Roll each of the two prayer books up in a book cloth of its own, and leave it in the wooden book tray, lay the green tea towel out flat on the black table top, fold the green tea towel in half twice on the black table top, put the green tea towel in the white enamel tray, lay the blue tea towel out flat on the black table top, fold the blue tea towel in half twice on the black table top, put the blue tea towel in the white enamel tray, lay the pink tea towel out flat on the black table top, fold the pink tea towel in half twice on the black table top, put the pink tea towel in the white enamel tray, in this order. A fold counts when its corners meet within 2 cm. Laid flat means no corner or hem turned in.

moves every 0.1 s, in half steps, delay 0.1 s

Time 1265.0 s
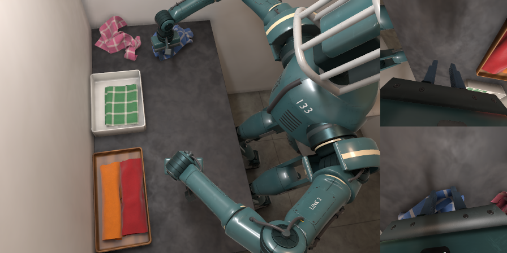C565 R490763453500600500407500463035e556688482 L512733319513595528401513501030e552650254

R500506500
R500508500
hold
R500508500
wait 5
R500508500498500500500
R500506500
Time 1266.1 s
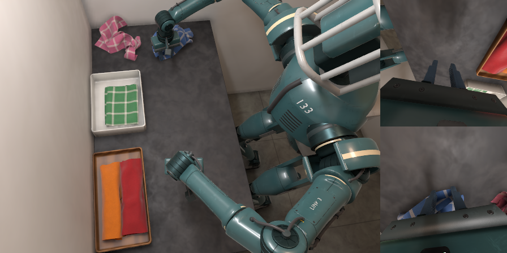C565 R490764453499600499407499464035e556689482 L512733319513595528401513501030e552650254

hold
hold
hold
R500508500500500500497
hold
R502508500500500500497
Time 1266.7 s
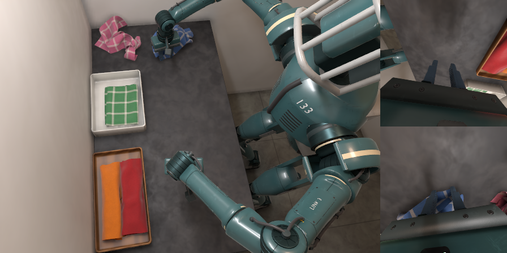C565 R489764453499600499407499464030e556689482 L512733319513595528401513501030e552650254

hold
R502508500500500500497
hold
hold
hold
R502508500500500498495
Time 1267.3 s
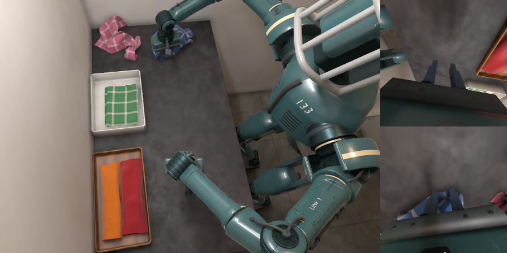C565 R490764453499600500407499464027e556688482 L512733319513595528401513501030e552650254

hold
R500506500
hold
R500508500498498500495
hold
R502508502
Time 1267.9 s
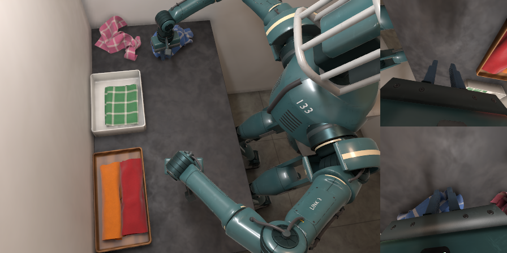C565 R489764453499600499407499463018e556689482 L512733319513595528401513501030e552650254

hold
R502508502500502498495
hold
R500508500500500500500
hold
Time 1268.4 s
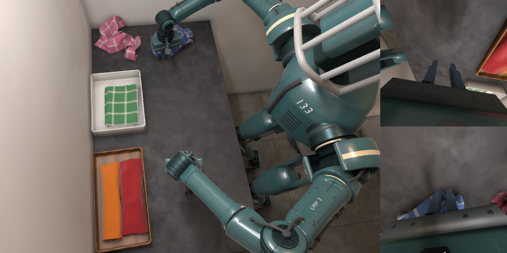C565 R490764453499600499407499463013e556689482 L512733319513595528401513501030e552650254

R502508500500500500493
R502508500500500500493
hold
hold
hold
R502508502500500498500
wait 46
R502502500
R502496500
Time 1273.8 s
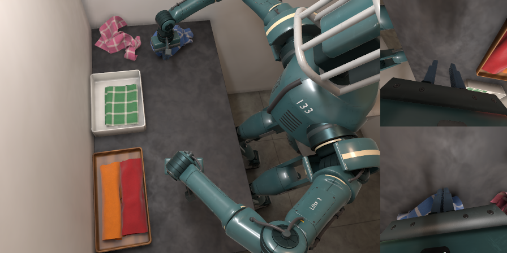C565 R490764453499600499407499463003e556689482 L512733319513595528401513501030e552650254

R500486500498502498500
R500476498
R500472498498502498500
R500472498498504498500
R500472498
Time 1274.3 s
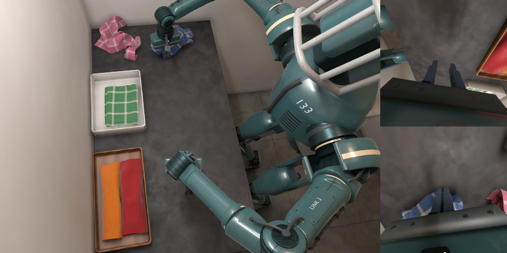C565 R490757453501600497406500466003e557687483 L512733319513595528401514501030e552650254

R500470498498502500500
R502470498498502498500
R501472496498502498500
R499482496498502500500
hold
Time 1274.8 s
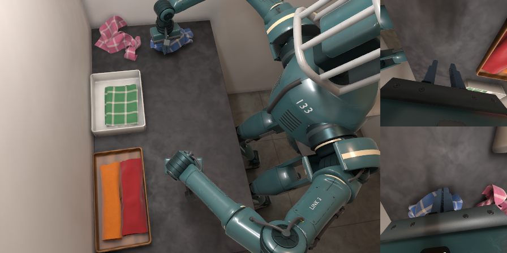C565 R490750452501600496406499467003e557685484 L512733319513595528401513501030e552650254

hold
hold
hold
R500484498498502500500
R499466496496502499500 L500500500500500502500
R499458496496502499500
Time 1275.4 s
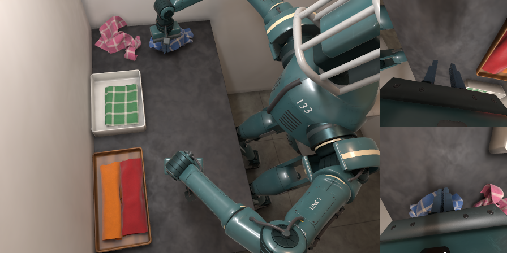C565 R490747452501600494405499468003e558684484 L512733319513595528401513501030e553650254

R499462494494504499500
R499464492494504501500
R501462492494502501500
R501460492494502499500
R501460492494504499500
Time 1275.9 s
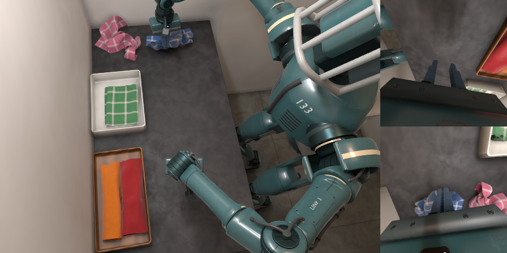C565 R490735450501599488404498471003e559682484 L512733319512595528401513501030e553650254

R499460492494504499500
R501460492494502499500
R501458490492502499500
R501458490492504499500
R501460490494504499500
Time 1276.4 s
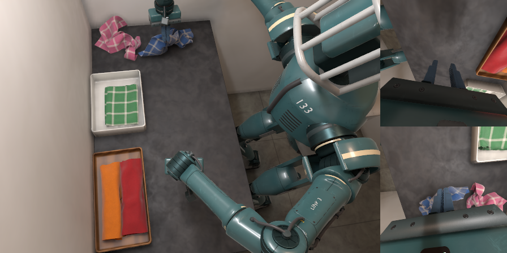C565 R490725447501598482404496474003e559681485 L512733319512595528401513501030e553650254

R500460488494502499500
R500460488492502499500
R500458488492504499500
R500460488492504499500
R500462486494502499500
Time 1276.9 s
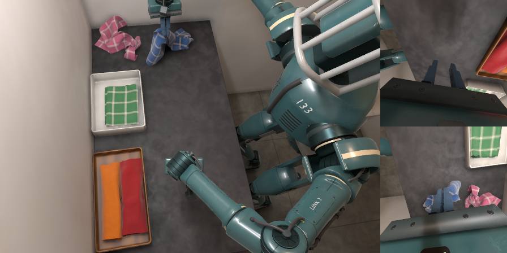C565 R491713444501597475403495477003e557679484 L512733319512595528401513501030e553650254

R500462486494502499500e494486499
R500462486494502499500e494488497 L500500502502498500500
R500462488492502499500 L499498506504498501500
R500464486494502499500 L497498508505496503500
R502464484494502501500 L497498510506496503500
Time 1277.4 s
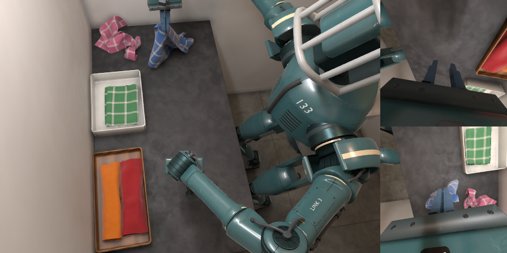C565 R491703440502595469402495479003e555677483 L512733321510595531401511499030e553650253

R502464482494502501500 L498498512508496503500
R501464480494502499500 L496498517509496505500
R501464476494502499500 L495498519511494507500
R500464474494504499500 L495496521513492506500
R502462469492502499500 L495496521513492504500
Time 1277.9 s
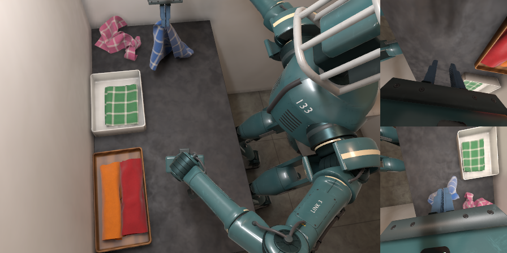C565 R491694434501593464402494481003e552676481 L511732325504592540400507495030e554652251

R502460467492502499500 L495498523513492506500
R501462466494502499500 L493498525515492506500
R501462464494502499500 L493496525517492506500
R501462464494504497500 L493494525517492506500
R501460462492504497500 L494494527517492508500
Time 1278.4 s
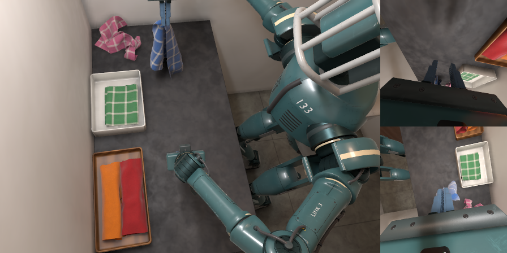C565 R492683425502591458401495484003e547674478 L509731332496585552401503488030e555655249

R501460462492502499500 L492496527517492508500
R503462461494502499500 L494496527517492506500
R502464459494502499500e484482486 L494496527517492506500
R501464460494502499500 L492496527517492506500
R501464460492502499500 L494496527519492505500
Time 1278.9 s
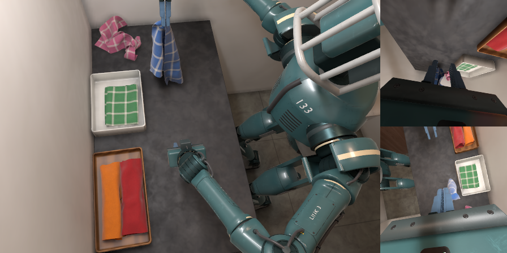C565 R493673414502588452401495486003e541670473 L507730339487576564402499480030e555658248

R501468462494502499500 L494496527519492505500
R501468462494502499500 L494496527517492506500
R501468462494502499500 L493496525517494504500
R501470466494502499500 L493496525517494504500
R502472467494502501500 L493496521515494504500
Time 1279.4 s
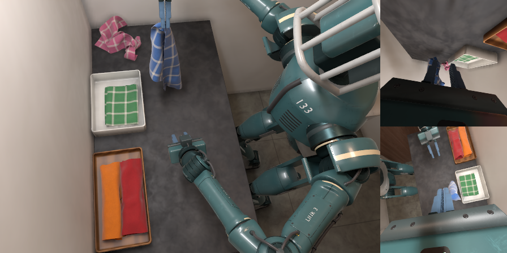C565 R493663403502584446401495488003e536667468 L505729347478562575404499473030e554663247

R502474467494500501500 L495496521515494504500
R500476472496500499500 L496498519515496504500
R500478474496502499500 L496498517512496502500
R501482476 L496498515510496503500
R501484480498500498500 L496498515508498503500
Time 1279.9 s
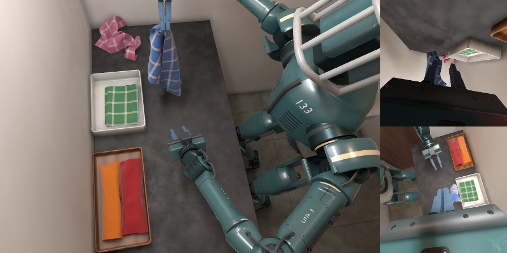C565 R493658396502582443401495489003e533664464 L504728352473553581405499469030e553668247

R500486484498500498500 L498498512506498501500
R500488488 L499498508506498501500
R501494494498502500500 L501500504
hold
hold
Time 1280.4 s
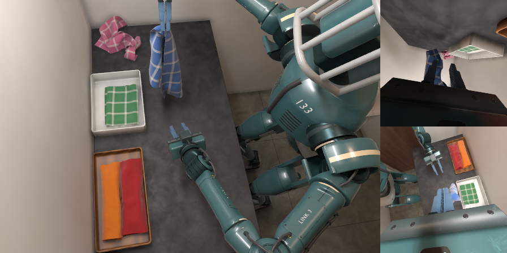C565 R494656394502582442401496490003e531663462 L503728353472550582405500468030e553671248

hold
L500500500
hold
hold
hold
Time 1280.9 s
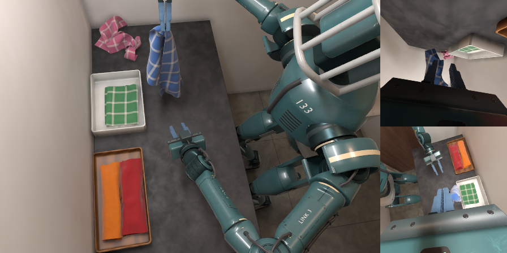C565 R493656394502582442401496490003e531663462 L503728353472550582405500468030e553671248

hold
hold
hold
hold
hold
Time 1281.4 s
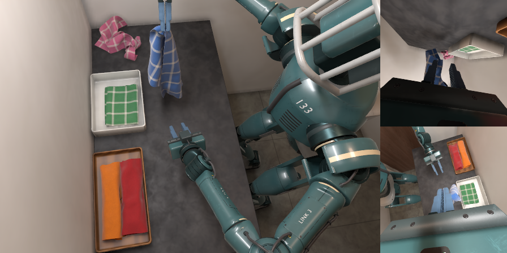C565 R493656394502582442401496490003e531663462 L503728353472550582405500468030e553671248

hold
hold
hold
hold
hold
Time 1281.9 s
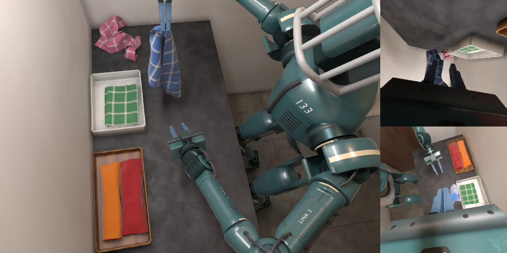C565 R493656394502582442401496490003e531663462 L503728353472550582405500468030e553671248

hold
hold
hold
hold
hold
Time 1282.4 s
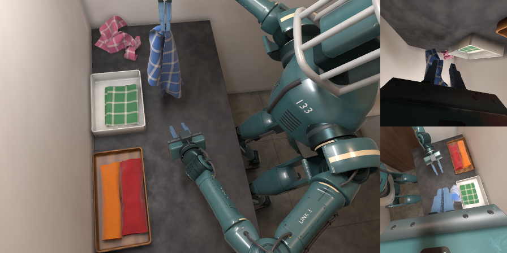C565 R493656394502582442401496490003e531663462 L503728353472550582405500468030e553671248

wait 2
R500498500500498502500 L499500504
R500498500501494504500 L497500506502500500500
R500500500501494504500 L497500508502502500500
R500500498501494504500 L497500510502502500500
R502500498501492504500 L498500512502502502500
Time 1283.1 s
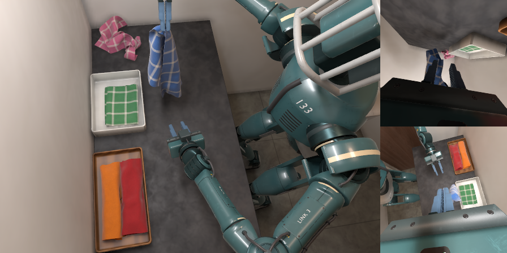C565 R493655394502582443401493486003e531663462 L503728355473549583405500469030e552672248

R502500498501490504500 L496498513504502501500
R500500498501490504500 L496498513
R500500498501490506500 L496500515504502499500
R500498498501488506500 L494500517504502501500
R500498498501488506500 L496502515504502501500
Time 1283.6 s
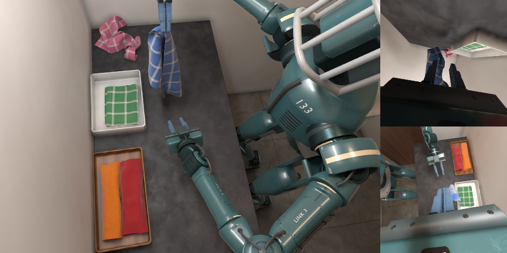C565 R494655393504582444404489476003e530663460 L502728359474546585404500471030e550677250

R500500498499488508500 L496500517504502501500
R502500498499488508500 L494500517504502499500
R500498498501488506500 L494498517504504501500
R500498498501488506500 L494500517
R502500498501486508500e502494502 L495500519504502501500
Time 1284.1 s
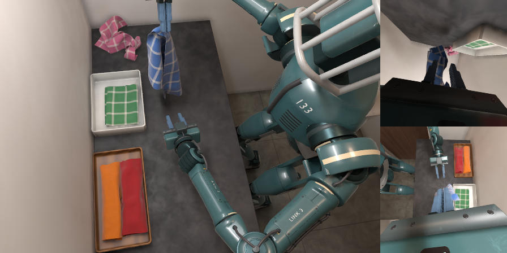C565 R494655392505583444408482465003e529663459 L500728364476542587404500473030e548682253

R502500500501486508500 L495498519504502501500
R500498498499488506500 L496500517504502499500
R499500496499488506500e500496498 L494500517504502501500
R500500498501488506500 L494500517504502501500
R500498500501490506500e502490500 L496500515504502501500
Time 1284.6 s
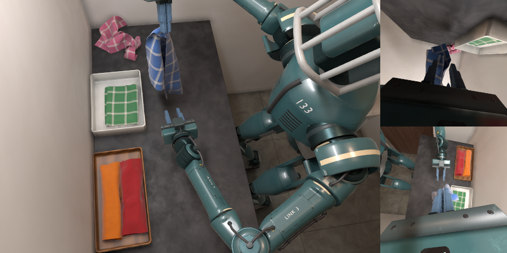C565 R494655392506583445414477454003e529662459 L499727369477539589403500475030e547687256

R500500498501490506500 L496500515504502501500
R500500498501490506500 L496500515
R500500498499490504500 L496500515502502500500
R500500500499492504500 L495500511502502500500
R500500500501492504500 L497500510502502502500
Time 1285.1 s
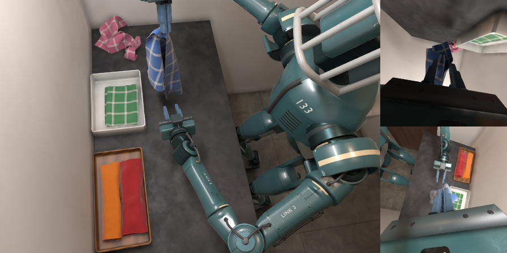C565 R494655392507583445420472447003e529661458 L498728372479536591403501477030e546691258

R502498498501494504500 L497498510502502502500
R500498498500494502500 L499500506502502500500
R500500500500496502500 L499500504502500500500
hold
hold
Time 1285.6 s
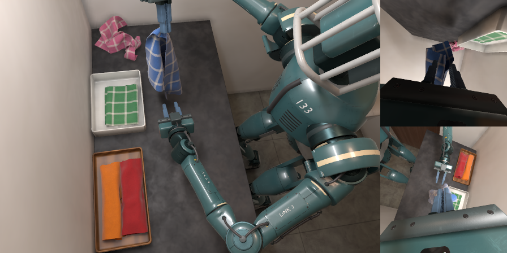C565 R494655391508584446423471443003e529661458 L497727374479534592402500478030e545693260

hold
hold
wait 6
L499500504
L497502508
L496502513
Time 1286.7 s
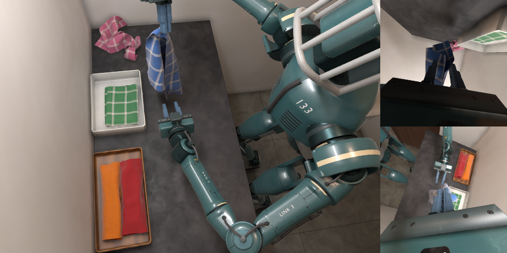C565 R494655391508584446423471443003e529661458 L497727375479534592402500478030e545693260

L496502515500500500497
L496502517
L496502517
L496502517
L494504515
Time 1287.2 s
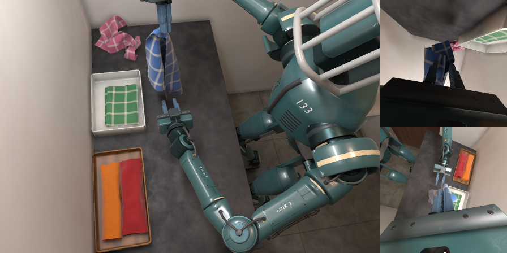C565 R494655391508584446423471443003e529661458 L496728379479534592402500478027e542693264

L496504513
L498504512500500500497
L498506512
L496506515500500500497
L496506515
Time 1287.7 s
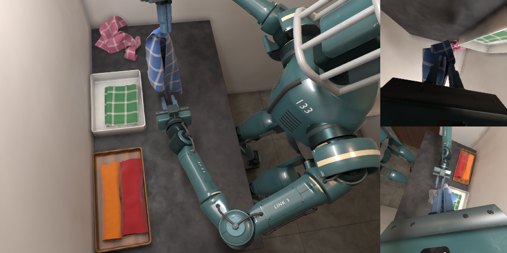C565 R494655391508584446423471443003e529661458 L495729383479535592402500478023e541694268

L498504512
L499504508
L499504506
hold
hold
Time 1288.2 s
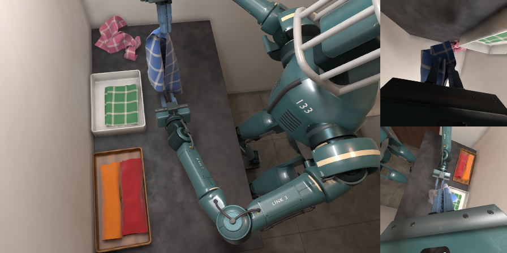C565 R494655391508584446423471443003e529661458 L494730385479535592402500478023e540694270

hold
L500498502500500500497
hold
L501500504500500500494
hold
L498500502500500500494
